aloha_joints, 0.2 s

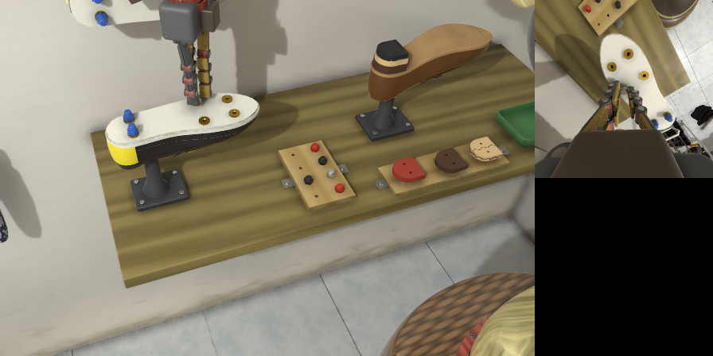R joints -13 25 26 75 -1 53 144, 675 143 193, 0 -1 -100, -75 66 -1, 14. Torso joints 245. Camera -60 391 787, 61 -32 -72, -45 -89 1
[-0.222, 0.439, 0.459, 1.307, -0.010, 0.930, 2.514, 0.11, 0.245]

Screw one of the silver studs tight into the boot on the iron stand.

[-0.222, 0.439, 0.459, 1.307, -0.012, 0.932, 2.518, 0.08, 0.245]
